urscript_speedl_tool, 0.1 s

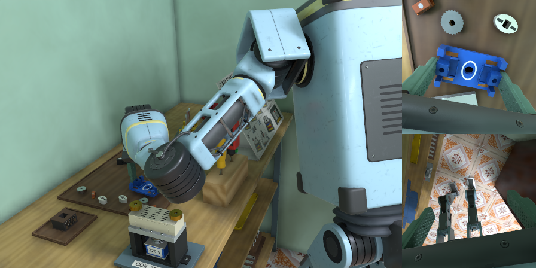R 496 271 1164, 0 100 0, 98 0 18, 110. L -184 539 899, 0 100 0, -86 0 51, 89. Base. Camera 572, -2 39 92, 100 4 0

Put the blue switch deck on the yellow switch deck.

speedl(in_tool([0.000, 0.000, 0.000, 0.00, 0.00, 0.00]), a=5) # right
rq_move(0) # right
speedl(in_tool([-0.038, 0.024, -0.128, -0.01, 0.00, 0.13]), a=5) # left
rq_move(57) # left
set_base([0.000, 0.000, 0.00])
